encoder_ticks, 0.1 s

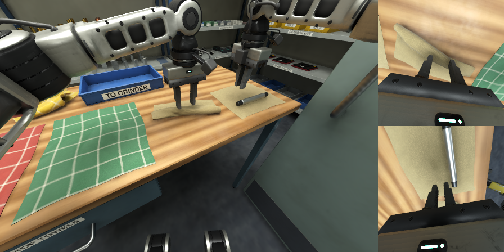R joints 116 27 -115 61 -64 91 -85, 558 -216 917, 0 0 -100, -91 -41 0, 15. L joints 101 8 -84 73 98 -100 -89, 473 -11 897, 1 0 -100, -41 91 -1, 40. Torso joints 242. Base. Head -3 43. Camera 123 -4 1120, 73 -4 -68, -5 -100 0
3373,2356,744,2747,1319,3087,1084,15,3193,2135,1093,2882,3159,913,1036,40,242,0,0,2048,2016,2537

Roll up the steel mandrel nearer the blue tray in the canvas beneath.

3373,2356,744,2747,1319,3087,1085,15,3188,2137,1093,2894,3158,915,1046,40,242,0,0,2048,2017,2537
